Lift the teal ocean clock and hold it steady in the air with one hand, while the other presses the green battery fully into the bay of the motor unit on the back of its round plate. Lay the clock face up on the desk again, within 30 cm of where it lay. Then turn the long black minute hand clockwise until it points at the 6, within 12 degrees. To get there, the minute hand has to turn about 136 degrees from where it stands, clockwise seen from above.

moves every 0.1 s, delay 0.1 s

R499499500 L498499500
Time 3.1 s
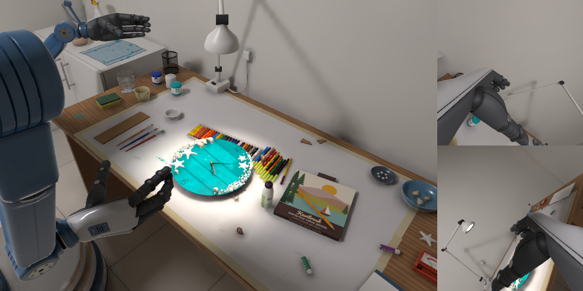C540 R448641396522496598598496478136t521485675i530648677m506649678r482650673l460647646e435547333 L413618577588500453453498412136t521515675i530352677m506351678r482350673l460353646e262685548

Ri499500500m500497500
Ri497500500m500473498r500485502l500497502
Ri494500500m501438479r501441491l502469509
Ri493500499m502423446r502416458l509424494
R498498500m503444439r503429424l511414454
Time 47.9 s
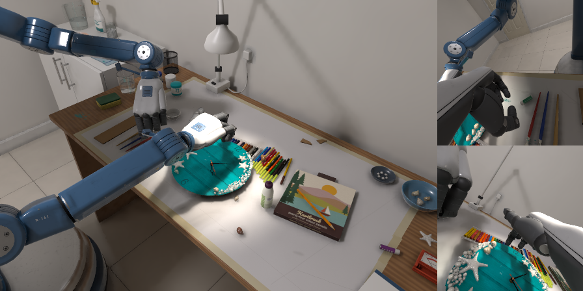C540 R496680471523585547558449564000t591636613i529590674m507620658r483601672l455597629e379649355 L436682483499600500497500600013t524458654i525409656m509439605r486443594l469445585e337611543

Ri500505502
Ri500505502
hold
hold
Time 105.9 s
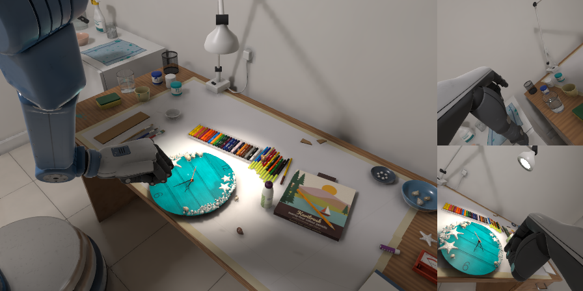C540 R460660408539590519581457539000t530563614i525568677m508562605r486557594l468555585e445522342 L340631597540588525425547453100t521516675i521352676m509438605r486443593l470445584e189550586

hold
Ri500502500
Rt499499515i498517504m500500509r500499503
Rt497485545i499542507m499510538r500496523l501497512
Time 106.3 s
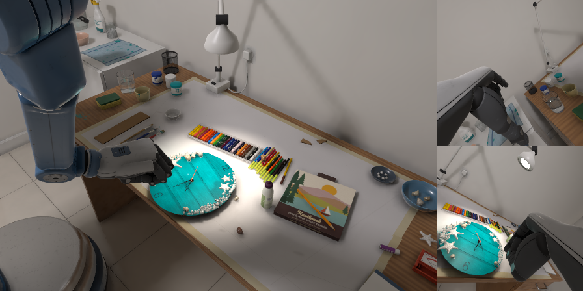C540 R460660408539590519581457539000t529563617i524572678m508562607r486557595l468555585e445522342 L340631597540588525425547453100t521516675i521352676m509438605r486443593l470445584e189550586

Rt494449560i501559504m497546564r497524563l500505545
Rt493426543i505559496m498577559r495572574l495545567
Rt495438516i504533496m500568532r496591550l494592546
Rt498469500i503520495m499538507r499568514l494580516
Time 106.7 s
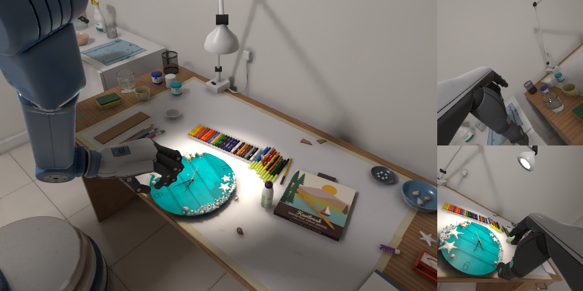C540 R460660408539590519581457539119t522495677i527640679m506631678r481619674l467599654e445522342 L340631597540588525425547453100t521516675i521352676m509438605r486443593l470445584e189550586

Rt500489498i503508498m500518500r501528499
Rr501510498l499512495
Rm500507500l499507496
hold
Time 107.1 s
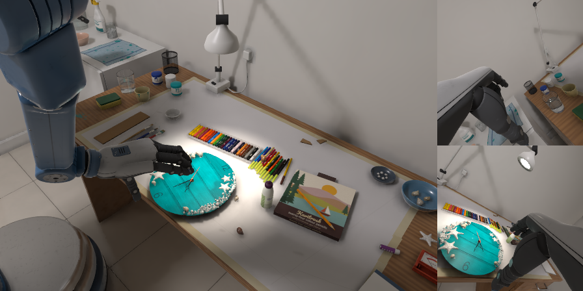C540 R460660408539590519581457539136t522484675i530648677m506649678r482650672l461644647e445522342 L340631597540588525425547453100t521516675i521352676m509438605r486443593l470445584e189550586

hold
hold
hold
Rl499504498
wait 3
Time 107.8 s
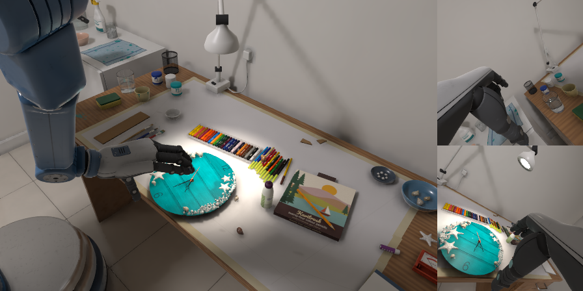C540 R460660408539590519581457539136t522484675i530648677m506649678r482650672l460647646e445522342 L340631597540588525425547453100t521516675i521352676m509438605r486443593l470445584e189550586

hold
hold
hold
hold
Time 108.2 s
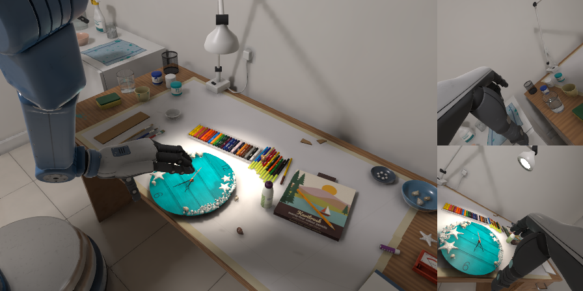C540 R460660408539590519581457539136t522484675i530648677m506649678r482650672l460647646e445522342 L340631597540588525425547453100t521516675i521352676m509438605r486443593l470445584e189550586

hold
hold
hold
hold
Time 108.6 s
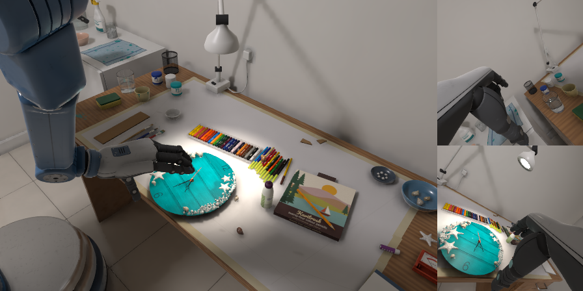C540 R460660408539590519581457539136t522484675i530648677m506649678r482650672l460647646e445522342 L340631597540588525425547453100t521516675i521352676m509438605r486443593l470445584e189550586

hold
hold
hold
hold
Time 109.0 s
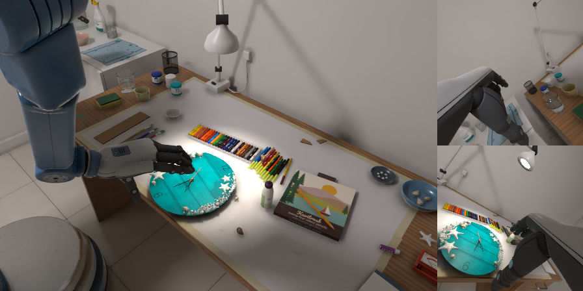C540 R460660408539590519581457539136t522484675i530648677m506649678r482650672l460647646e445522342 L340631597540588525425547453100t521516675i521352676m509438605r486443593l470445584e189550586

hold
hold
hold
hold
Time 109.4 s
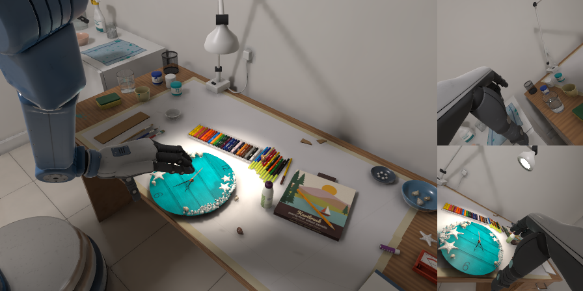C540 R460660408539590519581457539136t522484675i530648677m506649678r482650672l460647646e445522342 L340631597540588525425547453100t521516675i521352676m509438605r486443593l470445584e189550586

done
